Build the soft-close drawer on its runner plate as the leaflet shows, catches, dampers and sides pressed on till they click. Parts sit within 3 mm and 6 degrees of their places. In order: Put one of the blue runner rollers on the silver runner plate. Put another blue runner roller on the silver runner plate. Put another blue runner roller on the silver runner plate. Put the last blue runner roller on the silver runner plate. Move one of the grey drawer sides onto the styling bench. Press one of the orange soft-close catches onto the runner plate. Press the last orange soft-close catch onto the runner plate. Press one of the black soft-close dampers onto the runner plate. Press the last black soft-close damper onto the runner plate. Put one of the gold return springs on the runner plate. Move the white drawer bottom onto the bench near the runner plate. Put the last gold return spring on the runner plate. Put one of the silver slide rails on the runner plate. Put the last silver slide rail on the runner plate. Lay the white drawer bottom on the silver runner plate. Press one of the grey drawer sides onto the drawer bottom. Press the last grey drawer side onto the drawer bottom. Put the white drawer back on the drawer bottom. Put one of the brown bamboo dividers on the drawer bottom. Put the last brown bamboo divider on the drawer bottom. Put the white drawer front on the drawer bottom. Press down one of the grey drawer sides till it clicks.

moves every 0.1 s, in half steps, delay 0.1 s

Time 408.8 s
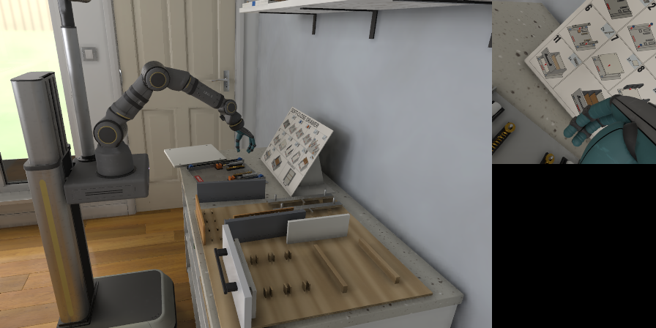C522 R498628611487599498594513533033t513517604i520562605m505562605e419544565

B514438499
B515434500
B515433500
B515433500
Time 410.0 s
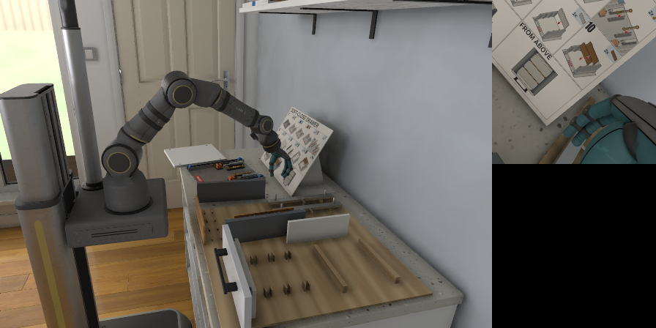C522 R530628547487599499594513533033t513517604i520562605m505562605e451544503

hold
R498498500
hold
hold
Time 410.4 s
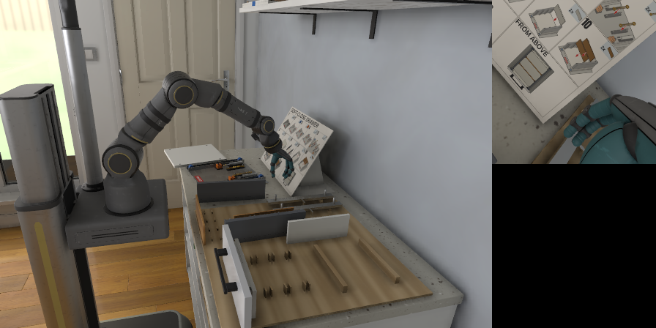C522 R531628547487599498594513533033t513517604i520562605m505562605e452544502

hold
R504506496502486500500
R505512493502470498500
R509518491504450498500
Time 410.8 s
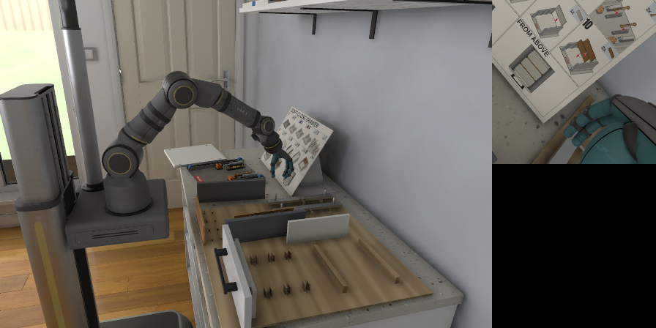C522 R531629546487599498593513536033t513517604i520562605m505562605e452544501

R511520489506436495500
R513518489506426495500
R513516487508422495500
R511514489508418495500
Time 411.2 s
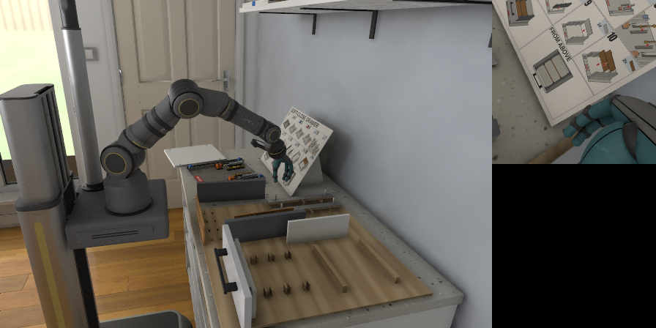C522 R532632545490599496576511564033t513517604i520562605m505562605e457549492

R511516489509418495500
R511516489509416493500
R511516487509416493500
R511518487507416493500
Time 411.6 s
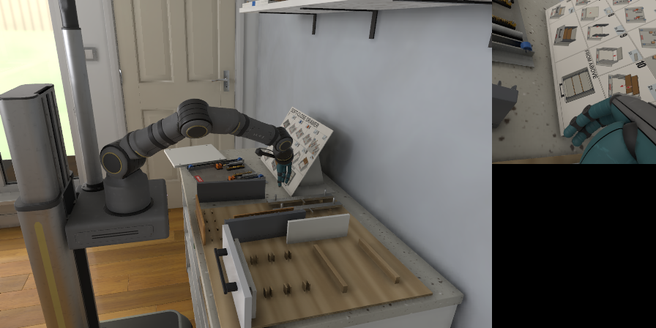C522 R534634543494600496542506591033t513517604i520562605m505562605e464560482

R511518487508418495500
R511520487506424495500
R509520489506432497500
R509518489504444498500
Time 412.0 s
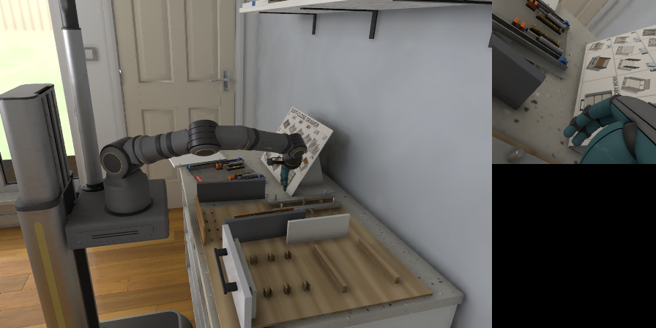C522 R536637542498600498500502600033t513517604i520562605m505562605e470573482

R507516491504456498500
R505512493502470498500
hold
hold
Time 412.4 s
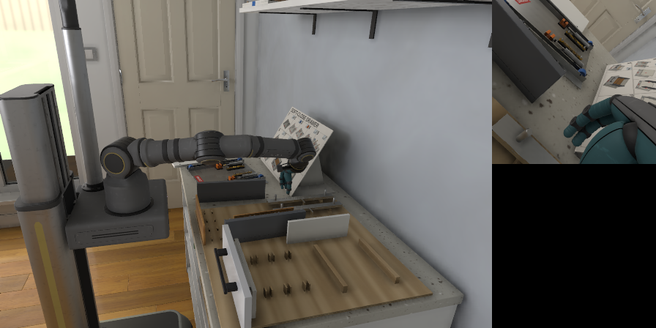C522 R537640540500600500477500597033t513517604i520562605m505562605e473583488

hold
hold
hold
R500522498
R500544498
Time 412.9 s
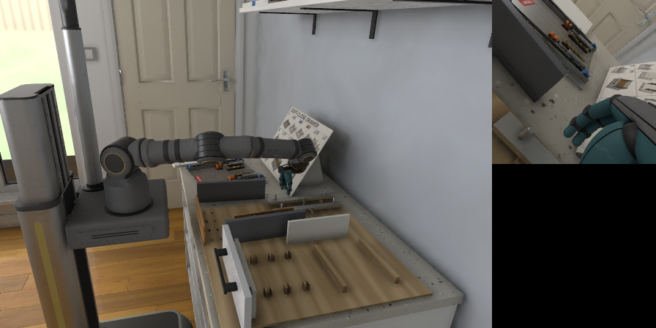C522 R537640540500600500475500597033t513517604i520562605m505562605e474584490

R500558498
R500554498500502500500
R500538500
hold
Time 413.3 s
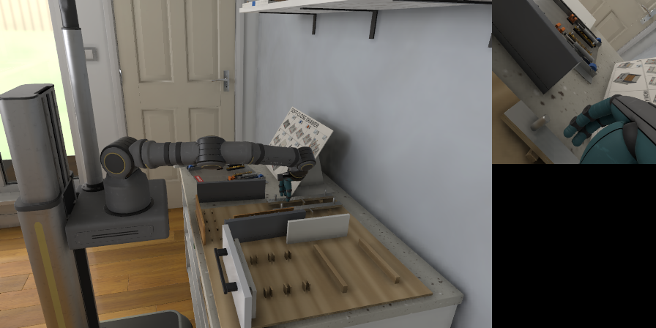C522 R537648540500600500475500597033t513517604i520562605m505562605e474587490

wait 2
R500500498
hold
Rt500502500i500498500m500498500
Rt500505500i500496500m500496500
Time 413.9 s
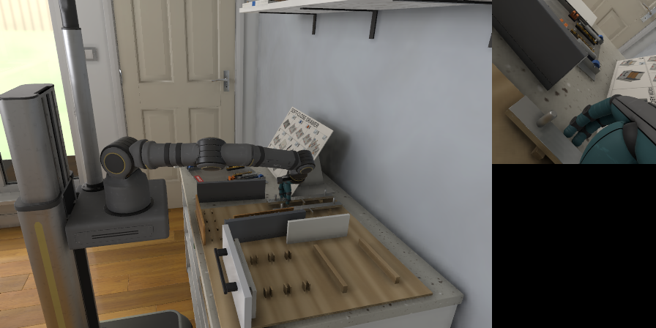C522 R537650540500600500476500597033t513517604i520562605m505562605e474588490

Ri500495500m500496500
Rt500504500i500496500m500496500
Rt500504500i500496500m500495500
hold
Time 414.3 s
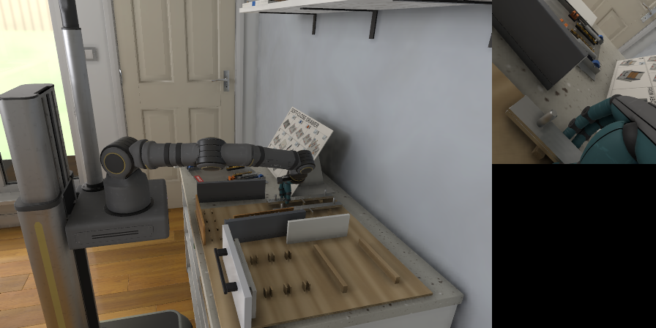C522 R537650540500600500476500597024t513521604i520558605m505558605e474588490

Rt500504500i500501500m500498500
Rt500503499i500499499
Rt500507498i500497499m500498499
Rt501510497i499494499m500495498
R498500500
R488498497m500494498
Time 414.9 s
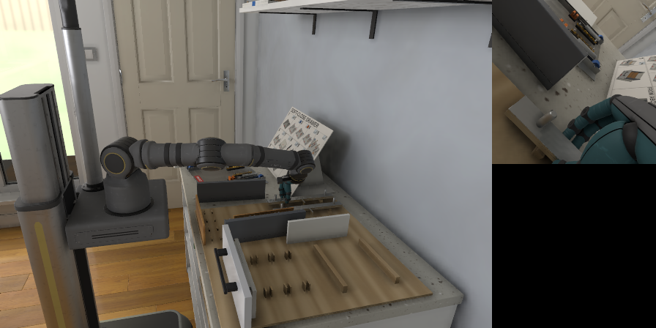C522 R537650540500600500476500597020t513523604i520556605m505556605e474588490

R475498493
R460498488502498500500t501510498
R452498485i500495499
R450498485e485468439
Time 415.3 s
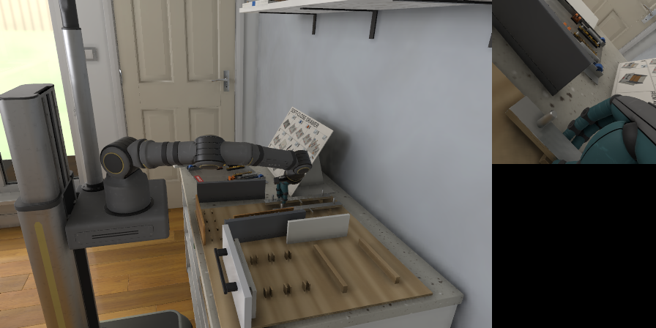C522 R534650539500600500476500597020t513523604i519556605m506556605e473585485

R454498487
R467500492500500502500
hold
hold
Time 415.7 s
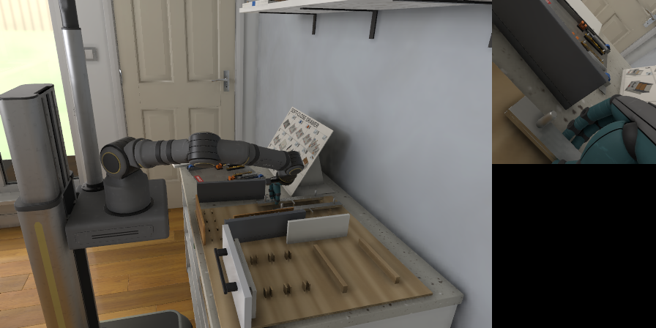C522 R527650537500600500475500597020t513523604i520555605m506556605e471580477

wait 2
Rt501508498i500496499m500496499
Rt500503500i500499500m500499500
Rt500499500i500501500m500501500
Rt500499500i500502500m500501500
Rt500498500i500502500m500502500
Rt500498500i500503500m500503500
Rt500497500i500503500m500503500
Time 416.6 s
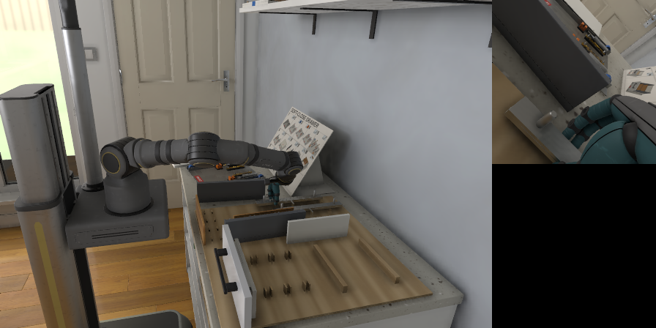C522 R526650537500600500475500597024t513521605i520557606m506557605e471580476

Ri500503500
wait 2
R500496498
R500486498
R500472500
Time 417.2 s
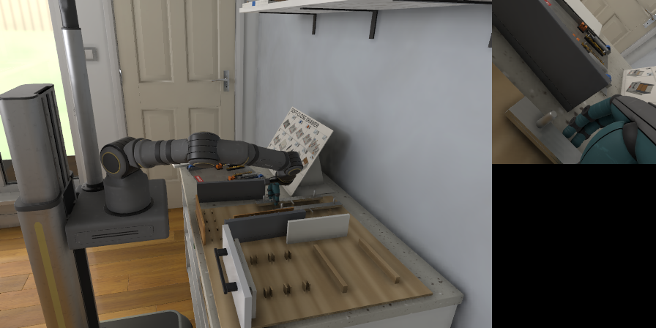C522 R526650537500600500475499597029t513519605i520561606m506560605e471580476

R500454500
R500444500
R500454500
hold
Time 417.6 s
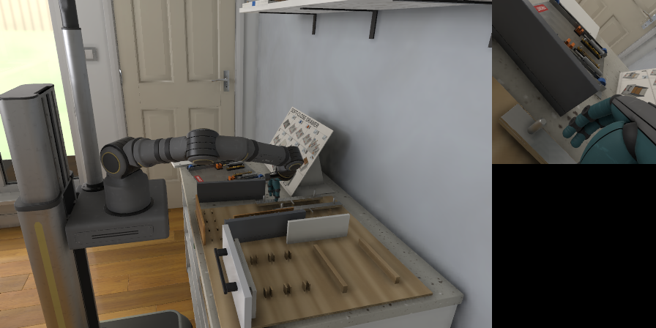C522 R526644537500600500475499597029t513518605i520561606m506560605e470577476

hold
hold
hold
hold
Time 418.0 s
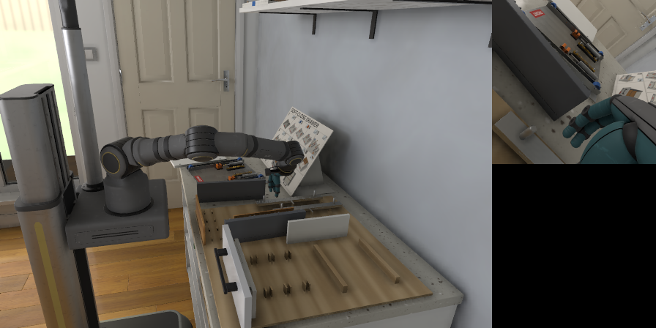C522 R526641537500600500475499597029t513518605i520561606m506560605e470576476

R521498504502500496500t500496500i500503500m500504500
R543496509503500490500
R566494515504498483500t500497500
R577494520504498479500
R572494518504498479500
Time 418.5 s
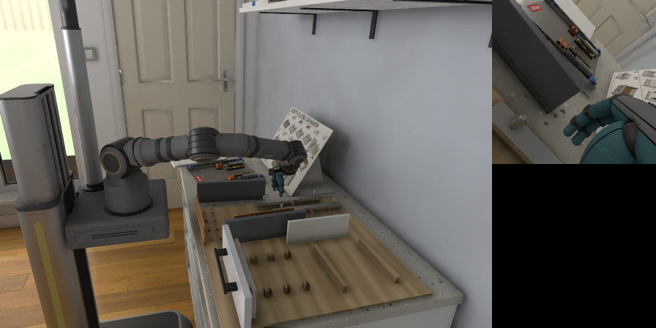C522 R532641539503600502475499597036t513515605i520563606m506564605e471578479

R562496515502500484500
R543496509503500490500
hold
R510498503
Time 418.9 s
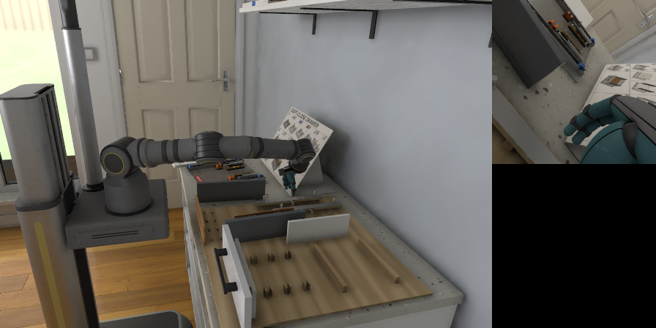C522 R542640541512599503474500597036t513515605i520564606m506564605e473583488

hold
hold
hold
R500514500
R500530500
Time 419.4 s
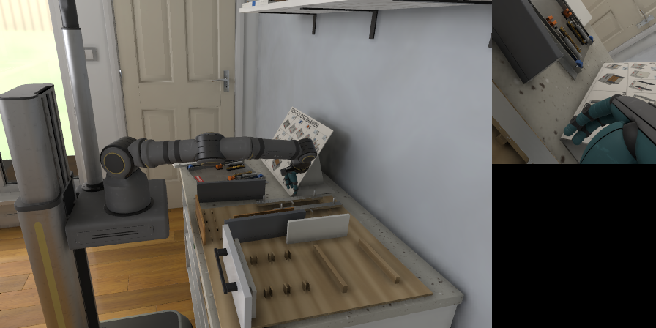C522 R543640542513599504474500597036t513515605i520564606m506564605e474584489

R500544500
R500546500
R500542500
R500536500
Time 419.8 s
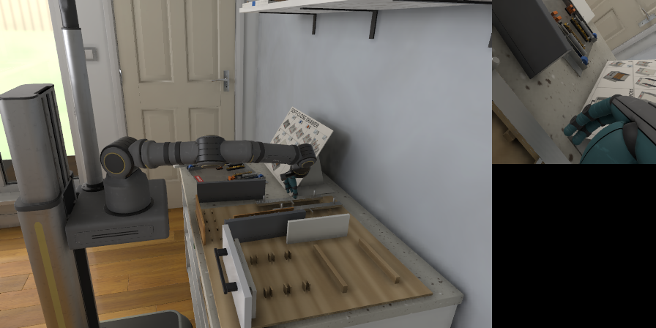C522 R543645542513599504474500597036t513515605i520564606m506564605e474587489

R500524500498500498500
hold
hold
hold
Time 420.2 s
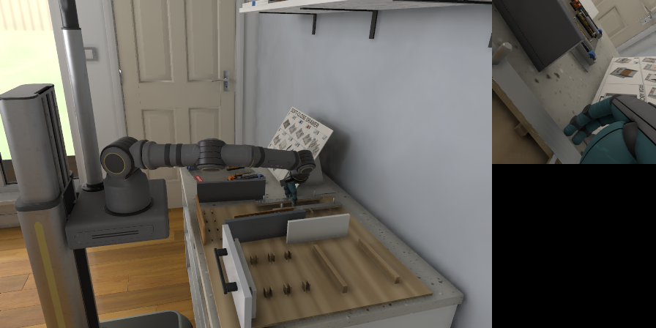C522 R543650542514599503474500597036t513515605i520564606m506564605e474589490

hold
R500498498t500506500i500494500m500495500
hold
Rt500506500i500494500m500495500
Rt500505500i500494500m500494500
